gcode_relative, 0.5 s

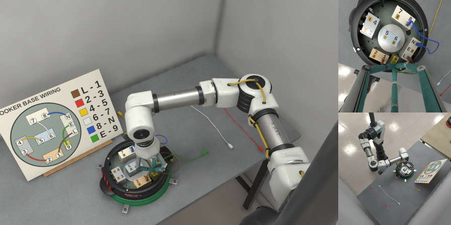R 476 -53 114, 0 -14 -99, 1 -99 14, 2, tips 0 -7 199, 7 4 199, -6 3 199. Base. Camera -43 218 1127, 54 -34 -77, -52 -85 1

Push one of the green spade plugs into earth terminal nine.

G91 G1 X-0.1 Y1.6 Z-2.6 A-6.9 B-0.3 C0.6 S0.0
